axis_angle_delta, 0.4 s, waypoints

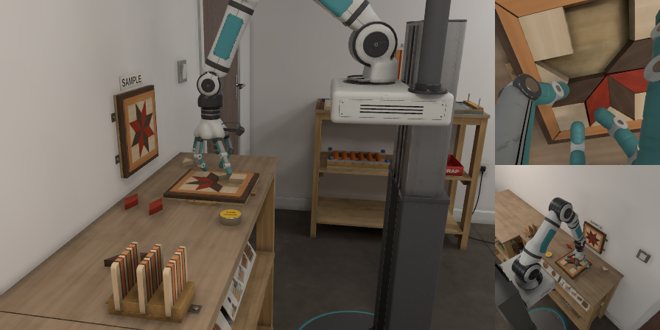R 522 35 64, 1 -1 -100, 92 39 0, 42, tips 0 -29 147, 108 -35 134, 17 23 146, -17 24 147, -108 -35 133. Base. Camera 185 1283 465, 17 -94 -30, -98 -18 0

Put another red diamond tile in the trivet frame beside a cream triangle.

position: 2.0 4.4 0.4; rotation: 0.00 0.01 1.00 24.9; gripper: 4.5; thumb: 0.0 -0.2 0.0; index: 0.5 -0.1 -0.5; middle: 0.1 0.2 0.0; ring: -0.1 0.1 0.0; little: -0.2 -0.1 -0.2
base: 0.0 0.0 0.0
